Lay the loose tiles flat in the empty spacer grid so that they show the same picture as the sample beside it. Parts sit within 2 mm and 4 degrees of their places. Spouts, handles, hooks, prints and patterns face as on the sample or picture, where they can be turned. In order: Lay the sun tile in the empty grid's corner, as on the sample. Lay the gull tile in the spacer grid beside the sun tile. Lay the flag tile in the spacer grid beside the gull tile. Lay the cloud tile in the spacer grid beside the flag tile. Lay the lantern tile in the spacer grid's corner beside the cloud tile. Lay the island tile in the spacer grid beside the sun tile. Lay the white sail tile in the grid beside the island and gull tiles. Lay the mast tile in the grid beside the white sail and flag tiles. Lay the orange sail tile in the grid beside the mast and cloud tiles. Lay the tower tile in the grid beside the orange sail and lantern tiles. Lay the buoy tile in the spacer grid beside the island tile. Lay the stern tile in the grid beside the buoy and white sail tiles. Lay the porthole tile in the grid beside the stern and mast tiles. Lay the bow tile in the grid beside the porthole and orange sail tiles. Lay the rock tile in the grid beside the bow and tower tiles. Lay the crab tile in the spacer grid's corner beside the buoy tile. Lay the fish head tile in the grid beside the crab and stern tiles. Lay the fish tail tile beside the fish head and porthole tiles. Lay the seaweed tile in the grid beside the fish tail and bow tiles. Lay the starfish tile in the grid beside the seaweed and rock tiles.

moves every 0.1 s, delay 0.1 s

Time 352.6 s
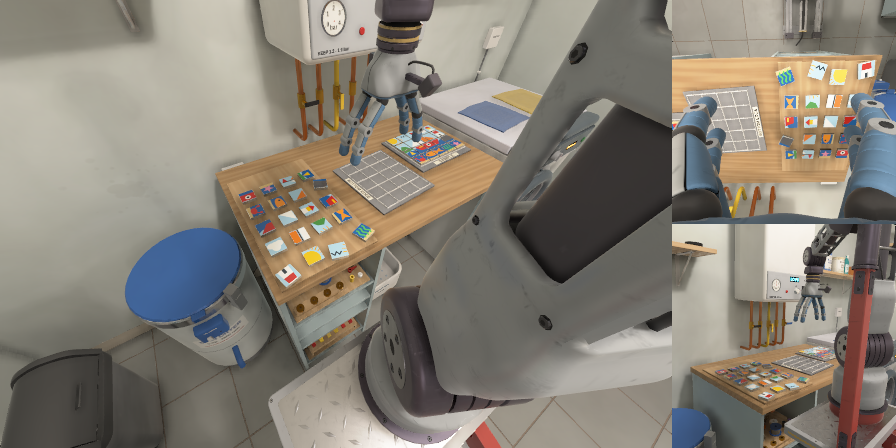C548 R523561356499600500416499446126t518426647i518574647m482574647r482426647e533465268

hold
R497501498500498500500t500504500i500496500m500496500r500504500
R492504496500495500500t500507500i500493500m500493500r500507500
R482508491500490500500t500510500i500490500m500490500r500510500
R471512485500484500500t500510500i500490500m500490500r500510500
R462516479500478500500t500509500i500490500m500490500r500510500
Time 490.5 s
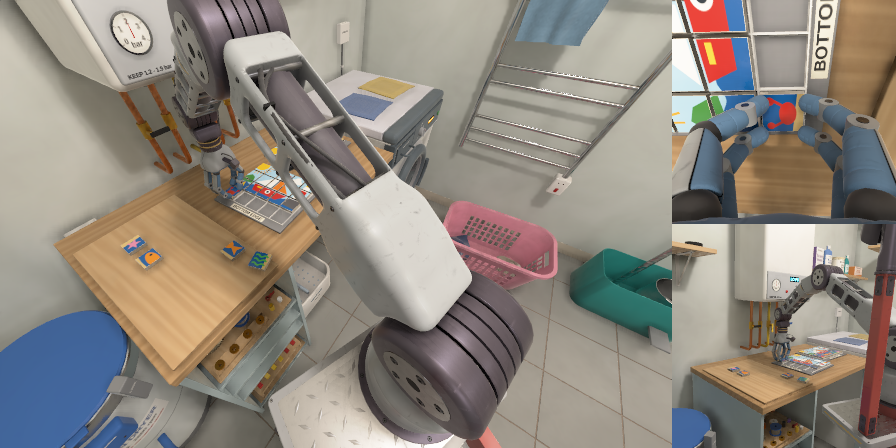C548 R415627399500600500449500414028t518478647i518522647m482522647r482475647e471518338

hold
Rt500511496i500484495m500484494r500516495
Rt500506498i500492497m500491497r500510497
Rt500499499i500500499m500500499r500502499
Rt500496500i500503500m500503500r500499500
Rt500496500i500504500m500504500
hold
R500498500t500497500i500504500m500504500r500498500
R500494500t500495500i500504500m500504500r500497500
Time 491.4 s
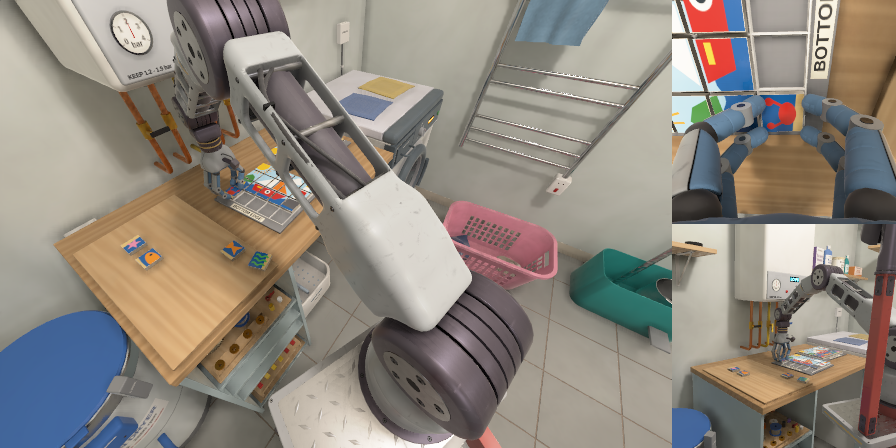C548 R416627399500600500449500414036t518474647i518526646m482526647r482474646e471518338

R501492496t500497500r500497500
R504493488500501500500
R506493475
R509494459
R508494446500501500500
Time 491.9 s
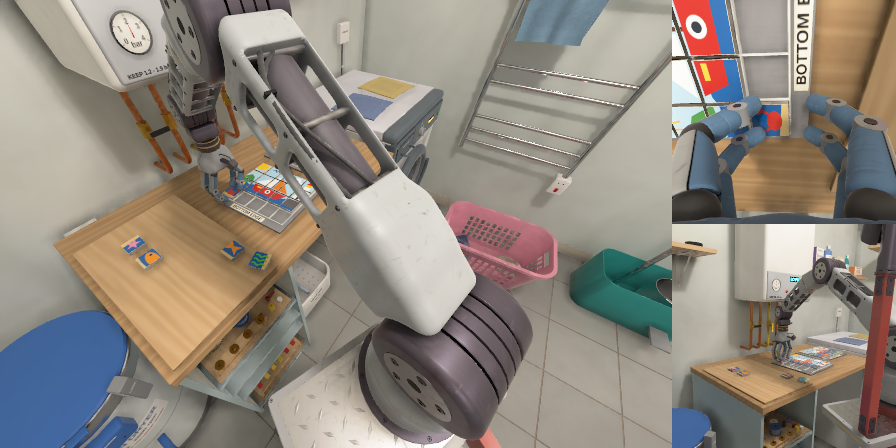C548 R418623388500600500448500414043t518471647i518529646m482529647r482471647e473508332

R504494440
R496495439499502500500
R488496443499502500500
R479496448499502500500
R470496453
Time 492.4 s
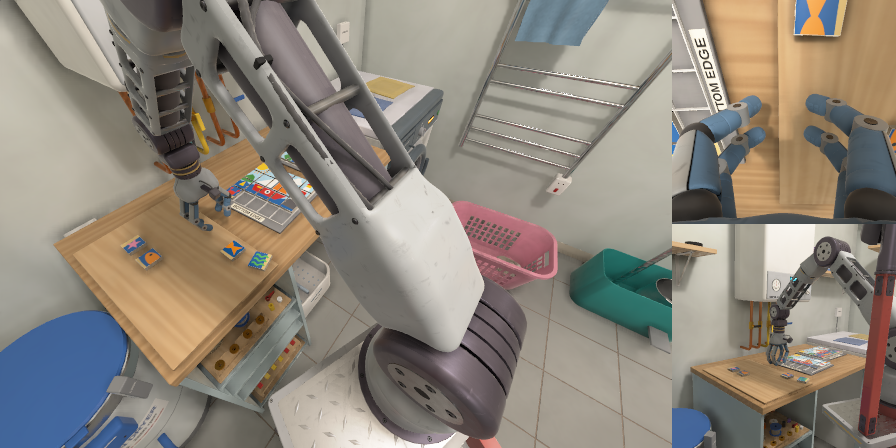C548 R415620357499600500445500416043t518471647i518529646m482529647r482471647e473496315

R461498458500502499500
R453501462
R448503469500501500500
R447506476499502501500
R455508483
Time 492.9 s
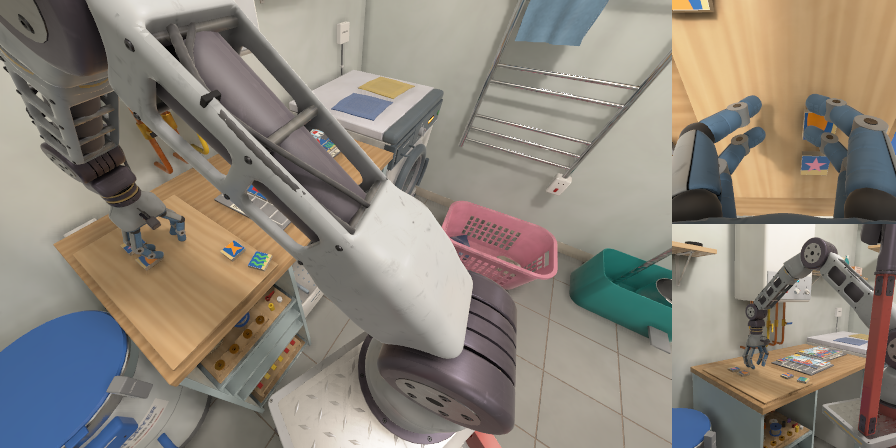C548 R392620339501600501443501418043t518471647i518529646m482529647r482471647e462500306

R469507490
R483504496
R493502499
hold
hold
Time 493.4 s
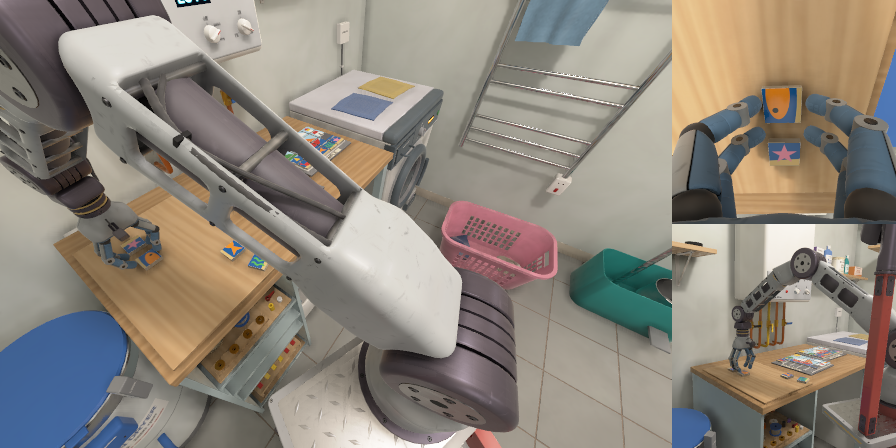C548 R380623335500600500442500418043t518471647i518529646m482529647r482471647e453509304

R501506500
R502511500t500502500i500499500m500498500r500502500
R502511500i500497500m500497500r500503500
R501508500t500506498i500491498m500491498r500509498
Rt500501500i500498500m500499500r500501500
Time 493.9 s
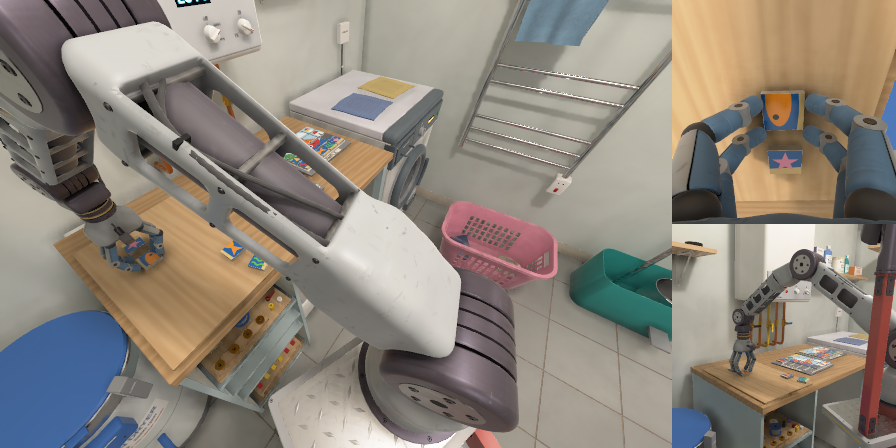C548 R381627335500600500442500418039t518473647i518528646m482527647r482473646e453510305

hold
R500501500t500499501i500501501m500500501r500498501
Rt500504501i500497501m500496501
Rt500505500
Rt500505500i500495500m500495500
Rt500506499i500494499m500494499
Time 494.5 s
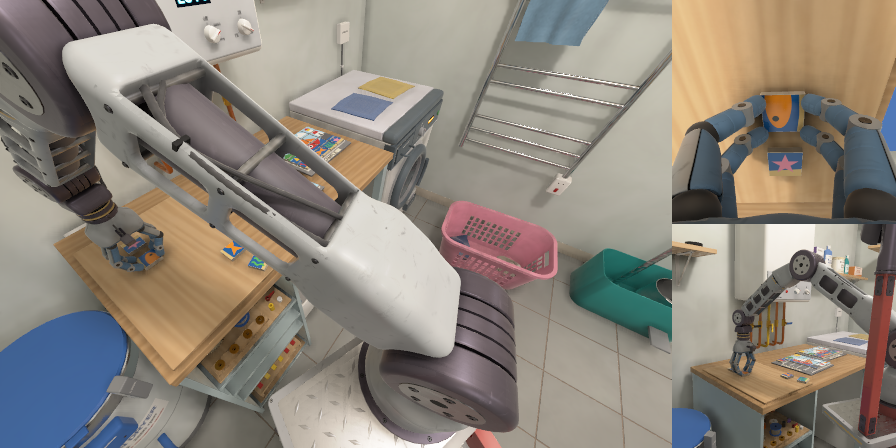C548 R381627335500600500442500418033t518476647i518525647m482524647r482475646e452511305

Rt500502500i500498500m500497499r500502500
Rt500506498i500492498m500491497r500509498
Rt500510496i500486495m500485495r500515496
Rt500512495i500482493m500481493r500517494
Ri500482494
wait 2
R500497500
R501491501
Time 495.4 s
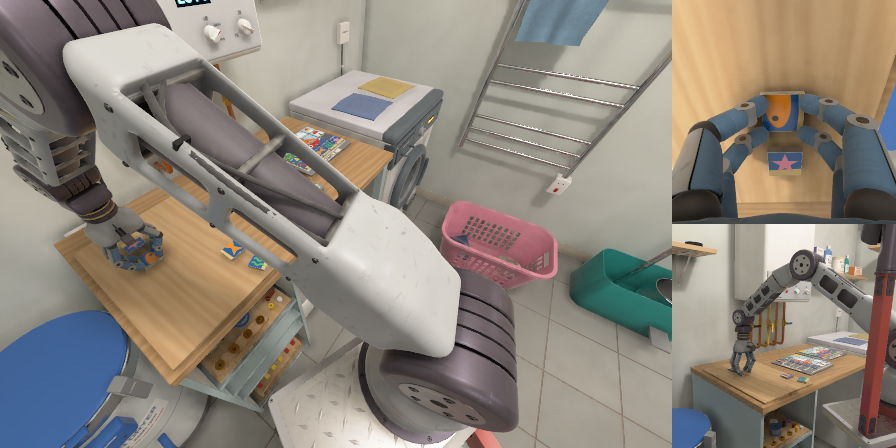C548 R381627335500600500442499418028t518478646i518522647m482522647r482475646e453510305

R504484505
R508481511
R516483520500499500500
R524487530
R530493538500499499500
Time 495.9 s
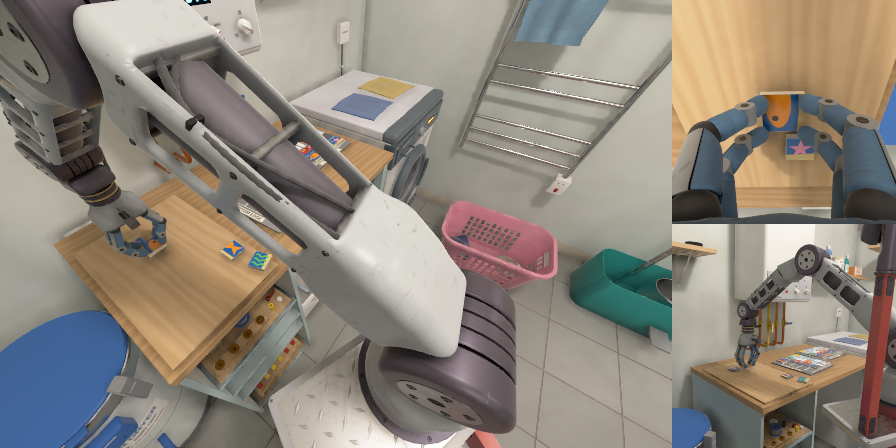C548 R388618344500600500443500418028t518478646i518522647m482522647r482475646e459505308

R533499542500498499500
R535504544
R535505544501498500500
R535507543
R535507543500498500500
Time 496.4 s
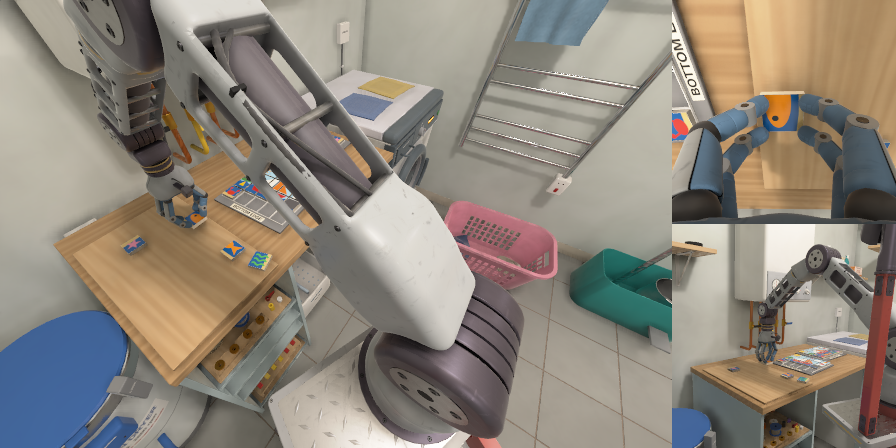C548 R406620367500600500446500416028t518478646i518522647m482522647r482475646e468504320

R535506544
R535505543500499500500
R531503539500499499500
R527502533500498499500
R519500524
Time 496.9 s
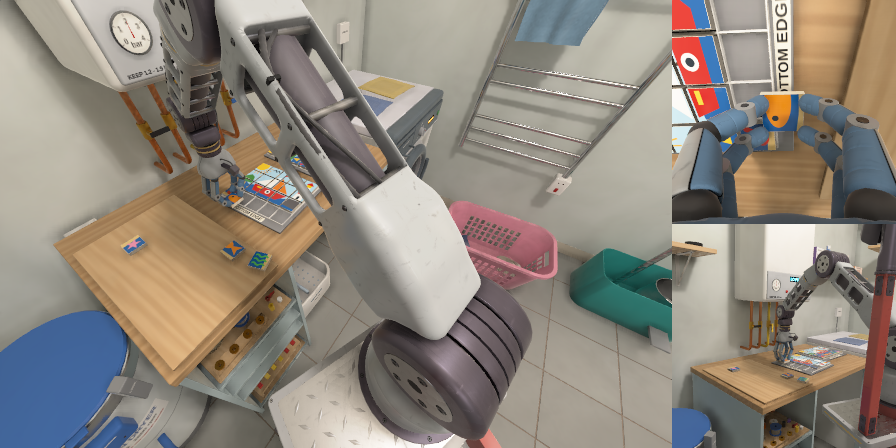C548 R424622389500600499448500414028t518478646i518522647m482522647r482475646e476506332

R511499514
R505500506501500500500
hold
hold
hold
R499505499
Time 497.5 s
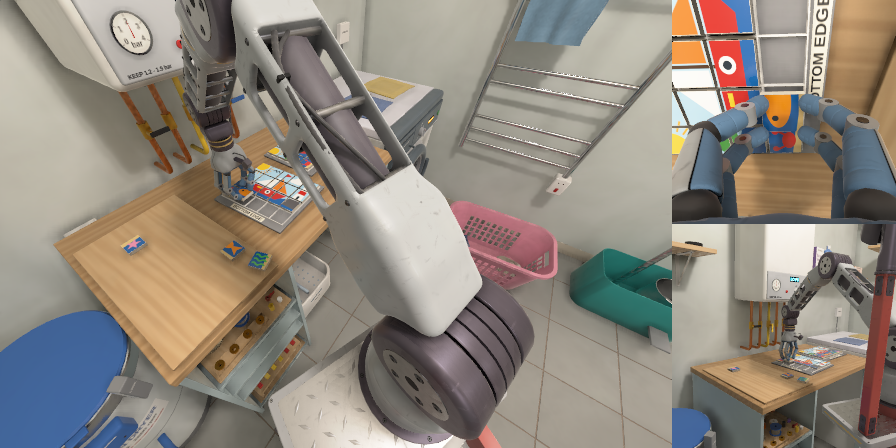C548 R427622393500600500449500414028t518478646i518522647m482522647r482475646e478507334

R499511499
R499512499
R499508500
R500504500
hold
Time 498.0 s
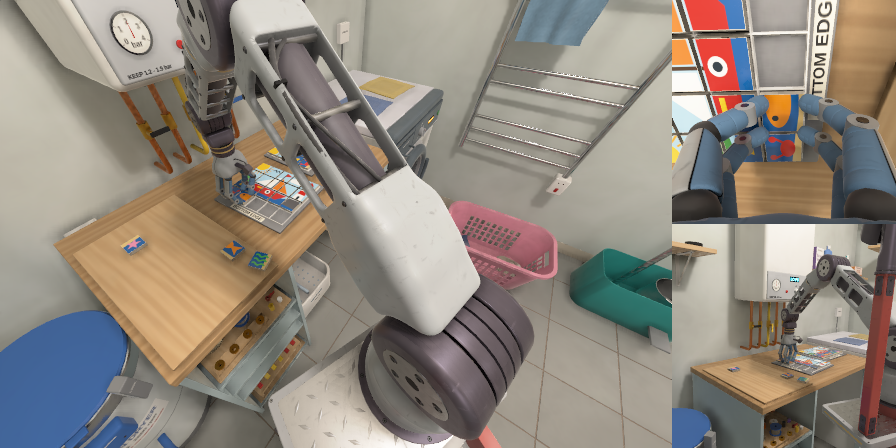C548 R426627393500600500449500414028t518478646i518522647m482522647r482475646e477509335

hold
R500501500t500511496i500484494m500484494r500516495
Rt500505498i500492497m500491497r500509497
Rt500499499i500500499m500500499r500502499
Rt500496500i500503500m500503500r500499500
Ri500504500m500504500
Ri500504501
R500498500t500496500i500505500m500507500r500497500
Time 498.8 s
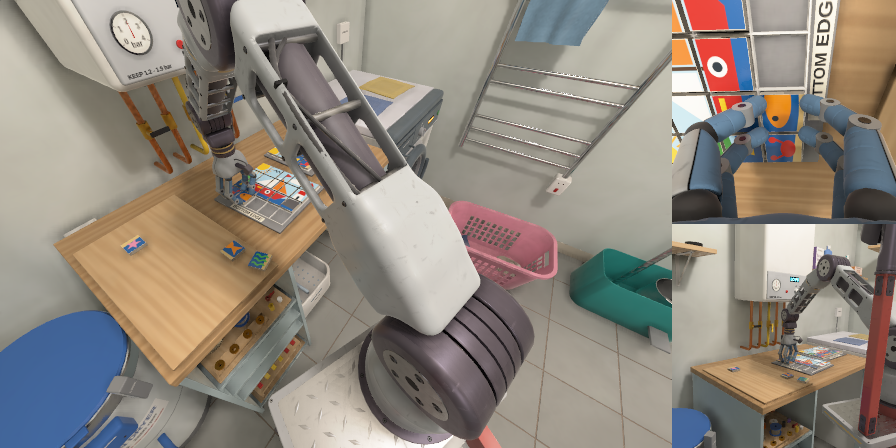C548 R426627393500600500449500414034t518475646i518525646m482524646r482475646e477509335

R500494500t500496500i500504500m500505500r500496500
R500489497m500503500
R501485491i500501500
R502485480
R504488467500501500500
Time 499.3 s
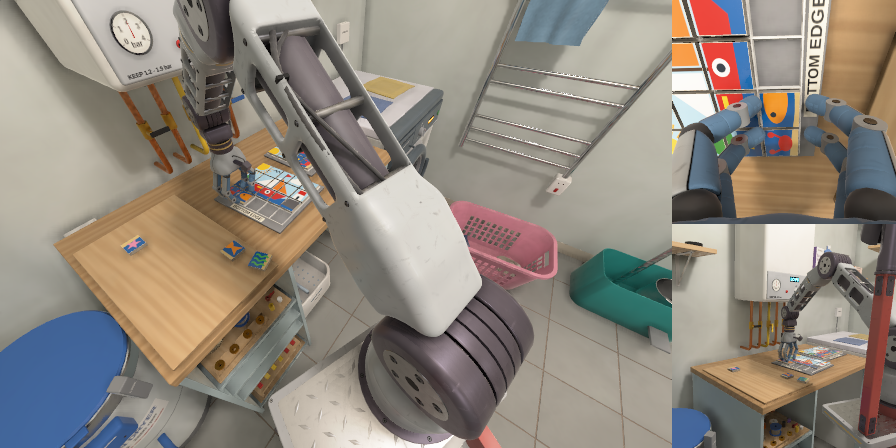C548 R427623391500600500449500414042t518471646i518529646m482529646r482471646e478506333

R505492455500502500500
R506495448500503500500
R506499443499503500500
R507503442499503500500
R506505445
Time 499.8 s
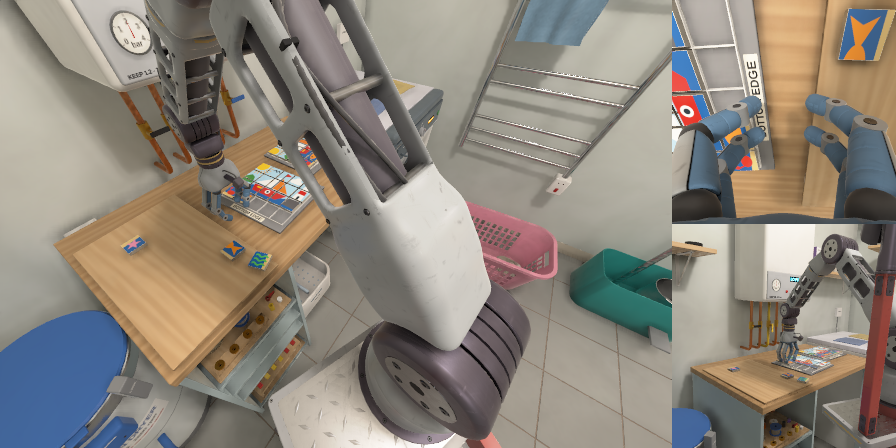C548 R430619366500600500445500416042t518471646i518529646m482529646r482471646e481493319

R506507451500502500500
R505508462499502500500
R503507475499501500500
R501504487
hold
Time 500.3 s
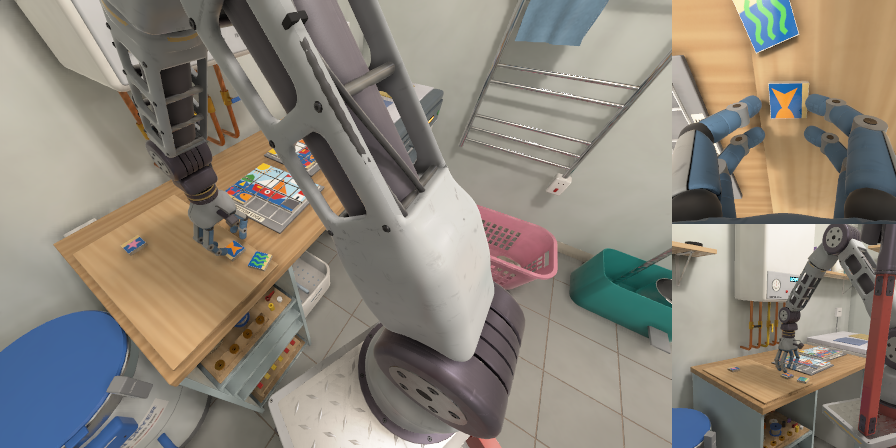C548 R433623342500600500442500418042t518471646i518529646m482529646r482471646e481486308

hold
hold
R501506500500501500500
R501512500t500501500i500499500m500499500r500501500
R500512500i500497500m500497500r500503500
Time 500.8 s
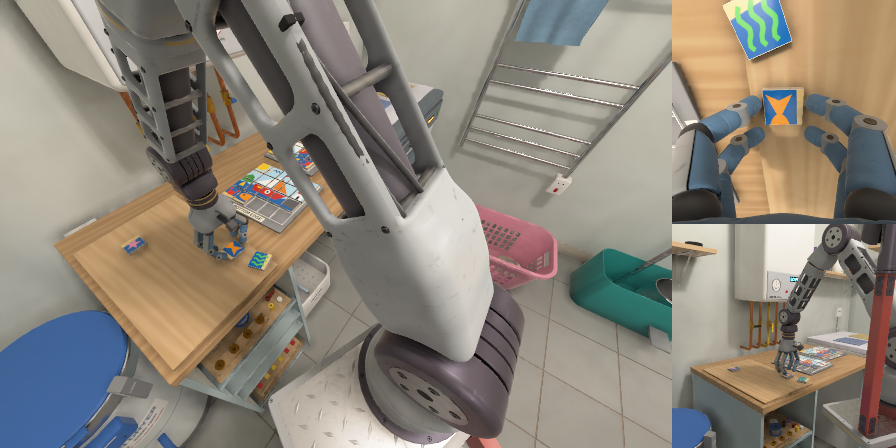C548 R433625342500600500442500419042t518471646i518529646m482529646r482471646e480488309

R500508500t500506499i500492498m500492498r500508498
R500504500t500501500i500499500m500499500r500501500
Rt500504499i500495499m500495499r500505499
Rt500500501i500500501m500501501r500499501
Rt500503501i500497501m500497501r500503501
R500501500t500503501i500497501m500497501r500503501
Rt500505500i500496500m500496500
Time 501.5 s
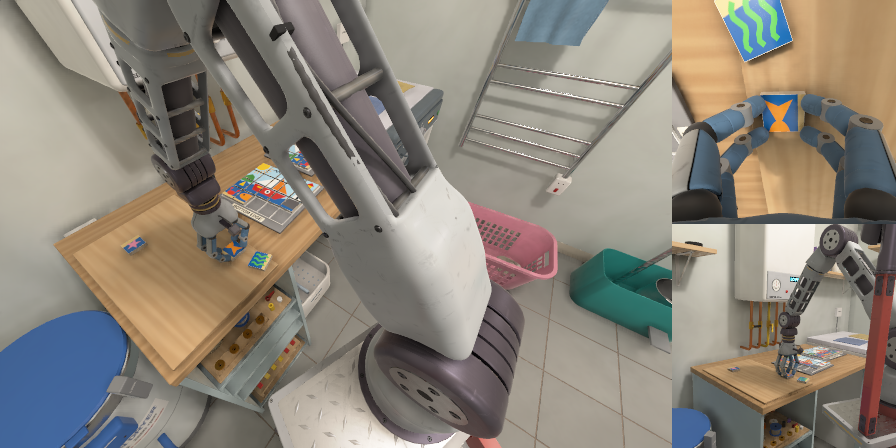C548 R433627342500600500442500419033t518475647i518524646m482524646r482476646e479489309

Rt500506500i500495500m500495500r500505500
Ri500495500m500495500r500501500
Rt500503499i500495499m500495499r500506499
Rt500507497i500489496m500489496r500512496
Rt500512495i500483494m500483494r500518494
Rm500482493r500519493
Ri500482494
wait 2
R500497500
R500491501
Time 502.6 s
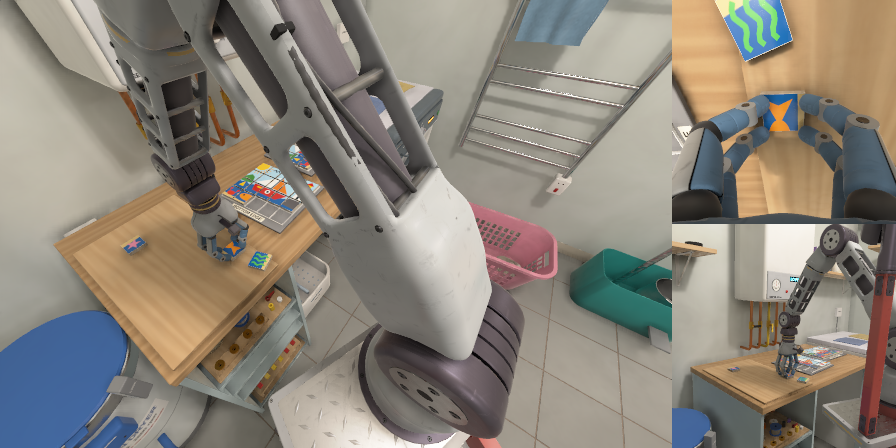C548 R433627342500600500442500419028t518479647i518523647m482523647r482476647e479488309

R501484505
R502481512500499500500
R503483523
R503487535500498500500
R504493544500498500500
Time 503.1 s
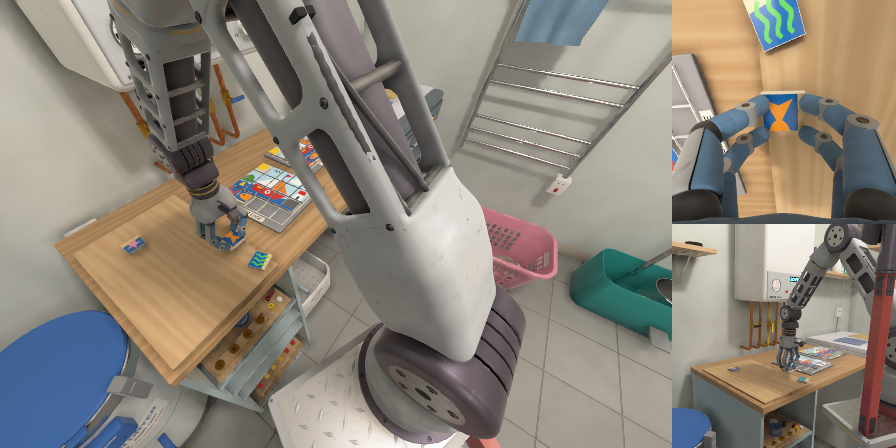C548 R434619349500600500443500418028t518479647i518523647m482523647r482476647e484486311

R506497549500498500500
R506502551500497500500
R506505550500497500500
R505508545501498499500
R504509538501498500500
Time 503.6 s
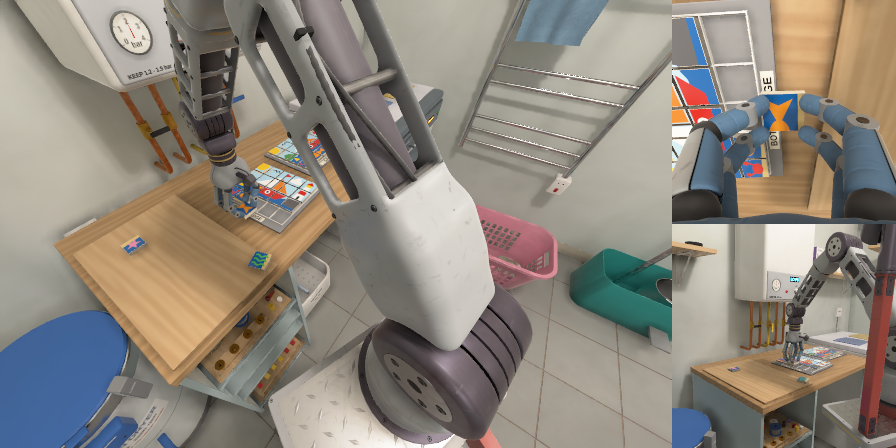C548 R436619373500600499447499415028t518479647i518523647m482523647r482476647e484493323

R503509527
R502507517501499500500
R500503507
R500501502
R500500500
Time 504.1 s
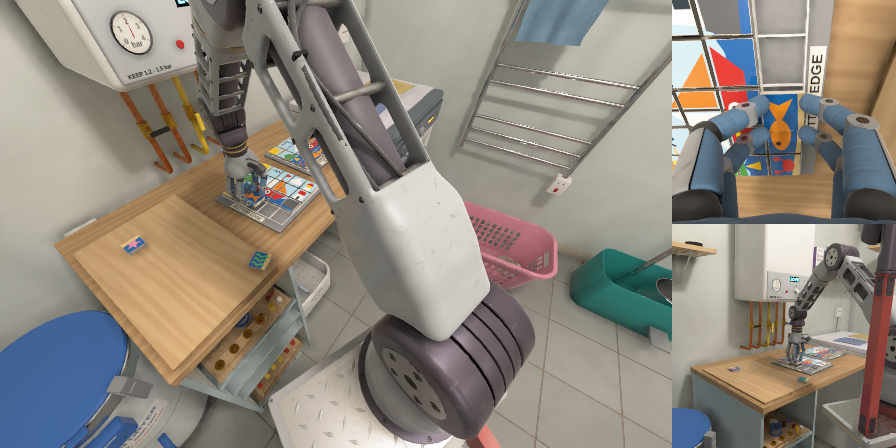C548 R437622387500600500449500414028t518479647i518523647m482523647r482476647e483499331

hold
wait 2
R500505500
R499510499
R499511499
R500508500
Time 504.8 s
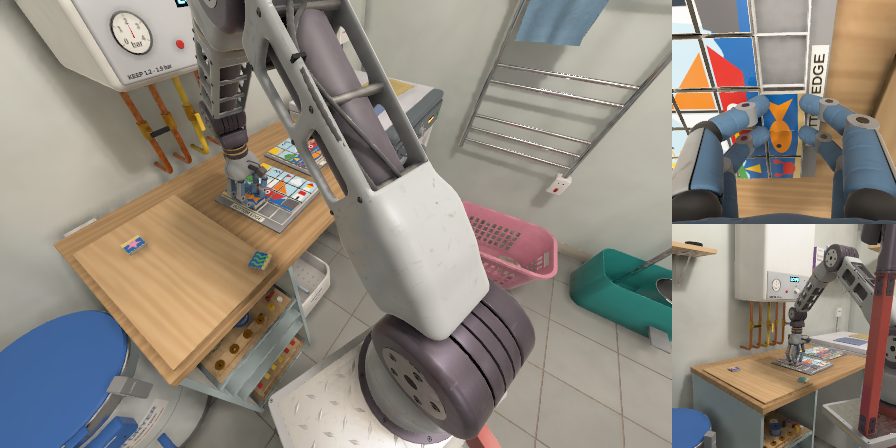C548 R437625386500600500449500414028t518479647i518523647m482523647r482476647e482501332

R500504500
R500501500
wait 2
R500501500t500511496i500484494m500484494r500517494
Rt500505498i500491497m500491497r500510497
Rt500498499i500500499m500499499r500502499
Rt500496500i500503500m500503500r500499500
Rt500495500
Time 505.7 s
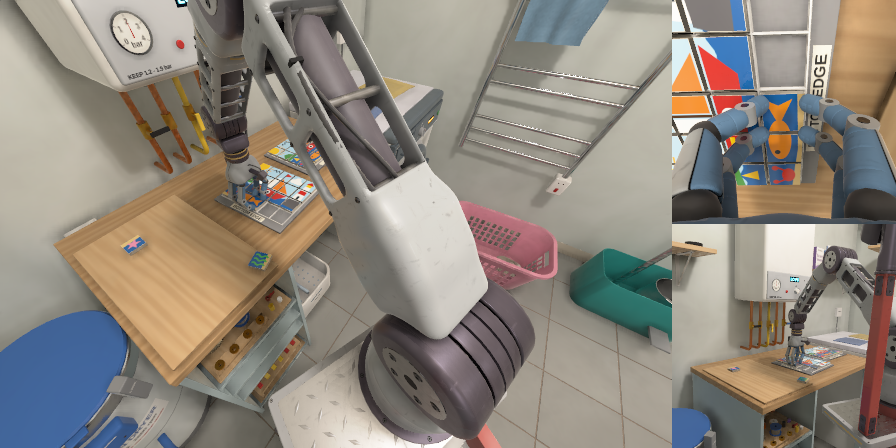C548 R437627387500600500449500414030t518477646i518523646m482523646r482476647e482501332

Rt500497500m500503500r500498499
R500498500t500497500i500503500m500504500r500496499
R500494500t500496500i500504500m500504500r500494500
R501489497500502500500r500496500
R503486491500507500500t500498500
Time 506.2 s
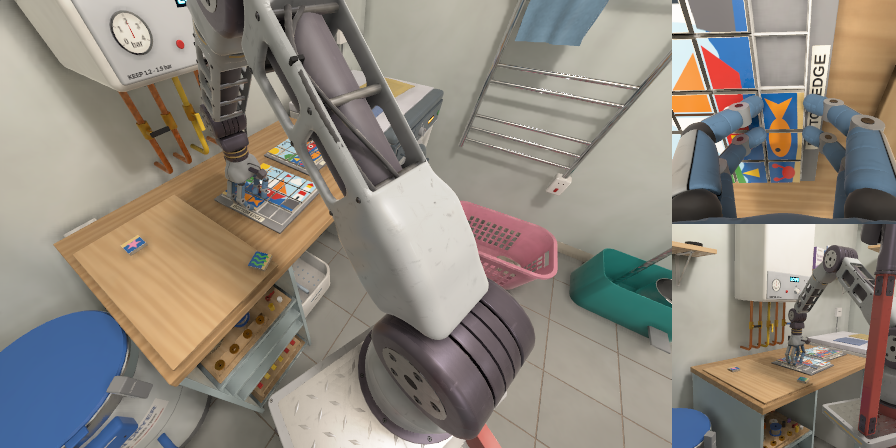C548 R437624386500600501448500415041t518471646i518528647m482528647r482471646e483500331

R506485479500515500500
R510488466499524500500
R513491454500532500500r500501500
R516496446500539500500
R517499441500542500500
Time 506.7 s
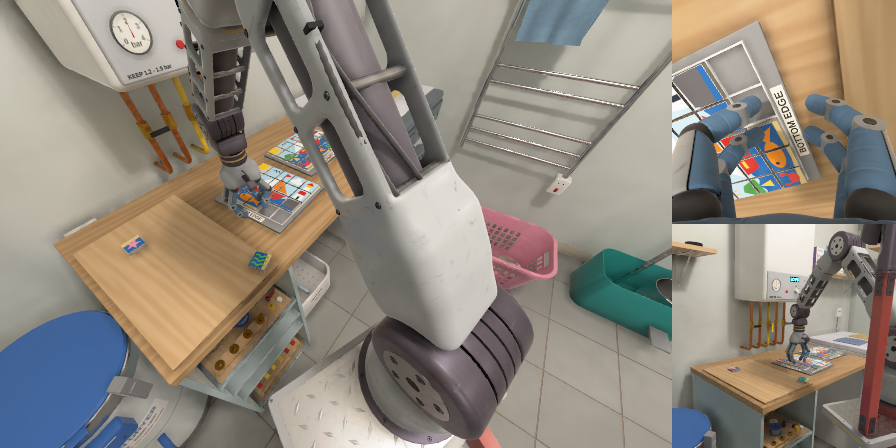C548 R443619366500600501413500450042t518471646i518529647m482529647r482471646e488488318

R518503440499543500500
R517505443499541501500
R515507450500536500500
R511508461500528500500
R507507474499519500500
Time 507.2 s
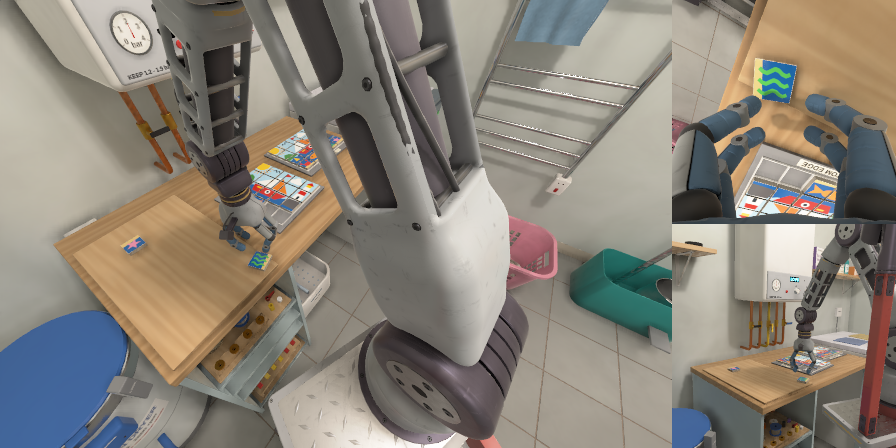C548 R452621339500600501401500513042t518471646i518529647m482529647r482471646e491480306

R504504487499511500500
hold
R501500499
hold
R500500500
